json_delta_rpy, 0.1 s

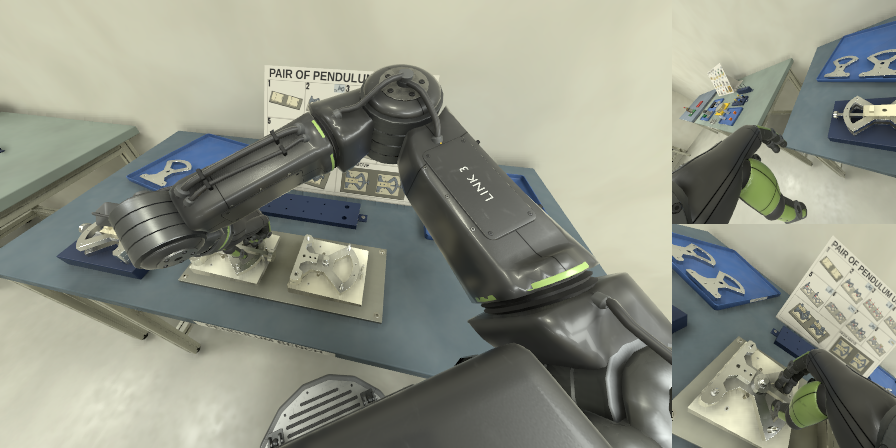R 411 57 45, 8 1 -100, 85 -53 6, 15, tips 15 32 125, 23 62 126, 6 62 125, -10 40 66, -21 39 59. L 420 481 181, 1 0 -100, -96 -26 0, 80, tips 15 1 124, 24 -95 125, 7 -94 125, -10 -40 66, -22 -39 60. Base. Camera 96 -23 408, 64 -23 -73, -33 -94 0

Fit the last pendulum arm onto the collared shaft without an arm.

{"right": {"position": {"x": -0.2, "y": -0.4, "z": 8.8}}}
